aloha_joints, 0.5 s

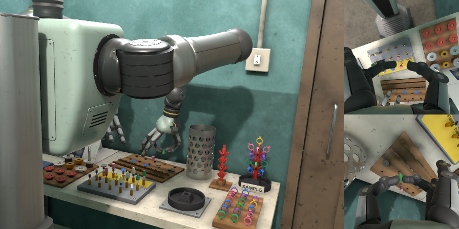R joints 102 22 -116 92 -60 14 29, 549 -77 87, -3 15 -99, -66 74 13, 4, tips 0 -13 128, 23 81 144, 0 8 130, -23 78 144. L joints 112 22 -109 123 -69 28 78, 343 69 169, -28 2 -96, 37 93 -9, 20, tips 0 20 128, 23 -102 130, 0 -18 130, -23 -102 130. Torso joints 726. Base. Camera -531 -540 500, 91 36 -22, 38 -92 5
[1.956, 0.381, -1.897, 2.144, -1.203, 0.480, 1.356, 0.16, 0.000, 0.020, 0.128, 0.023, -0.102, 0.130, 0.000, -0.018, 0.130, -0.023, -0.102, 0.130, 1.776, 0.391, -2.031, 1.610, -1.048, 0.250, 0.514, 0.03, 0.000, -0.013, 0.128, 0.023, 0.081, 0.144, 0.000, 0.008, 0.130, -0.023, 0.078, 0.144, 0.726, 0.000, 0.000, 0.000]

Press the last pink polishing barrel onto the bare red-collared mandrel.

[2.101, 0.425, -2.040, 1.863, -1.196, 0.553, 1.098, 0.15, 0.000, 0.019, 0.128, 0.023, -0.101, 0.131, 0.000, -0.017, 0.130, -0.023, -0.102, 0.131, 1.851, 0.532, -1.965, 2.150, -1.084, 0.107, 0.837, 0.00, 0.000, -0.009, 0.126, 0.023, 0.080, 0.144, 0.000, 0.002, 0.126, -0.023, 0.078, 0.145, 0.725, 0.000, 0.000, 0.000]
